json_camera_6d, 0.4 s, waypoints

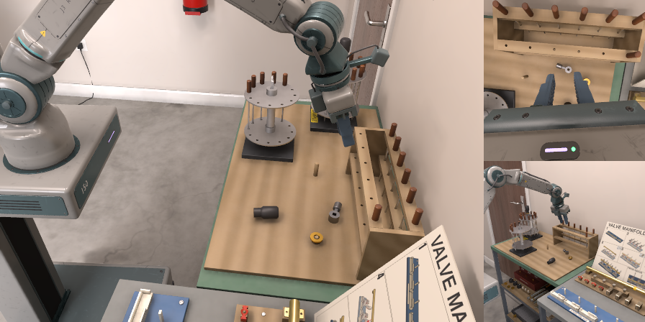R 204 -53 799, 35 73 59, 3 61 -79, 30. Camera 691, 0 -79 -61
{"arm": {"position": [0.204, -0.053, 0.799], "rotation": [0.938, -0.291, -0.189, 0.032, 0.615, -0.788], "gripper": 0.030}}

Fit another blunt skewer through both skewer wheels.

{"arm": {"position": [0.238, 0.050, 0.712], "rotation": [0.937, -0.252, -0.243, -0.041, 0.610, -0.791], "gripper": 0.030}}
